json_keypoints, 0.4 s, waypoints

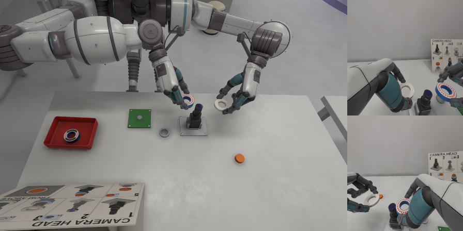R 635 176 185, 12 58 -80, 99 -16 3, 32, tips 21 22 153, 22 93 154, 9 55 79. L 655 320 182, 8 -55 -83, -99 -10 -3, 30, tips 20 -23 153, 22 -93 155, 9 -56 79. Camera 1071 64 720, -56 10 -83, 6 100 8
{"right": {"points": [620.2, 105.7, 281.0, 609.3, 180.0, 183.9, 660.4, 171.6, 185.5], "thumb": [21.3, 21.6, 153.1], "index": [21.6, 92.7, 154.4], "middle": [8.8, 55.0, 79.4]}, "left": {"points": [645.2, 385.8, 282.4, 629.8, 317.8, 181.5, 680.0, 323.0, 183.0], "thumb": [20.5, -23.4, 153.3], "index": [21.5, -92.8, 154.9], "middle": [8.6, -55.7, 78.7]}}

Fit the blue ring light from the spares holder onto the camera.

{"right": {"points": [622.2, 115.3, 280.8, 618.9, 188.4, 184.0, 654.7, 182.6, 185.2], "thumb": [22.5, 38.4, 150.8], "index": [23.6, 75.9, 151.5], "middle": [8.8, 54.6, 79.7]}, "left": {"points": [645.0, 386.0, 282.4, 637.1, 318.6, 181.8, 672.4, 322.3, 182.8], "thumb": [23.0, -40.5, 150.3], "index": [23.8, -75.0, 151.9], "middle": [8.6, -54.9, 79.3]}}
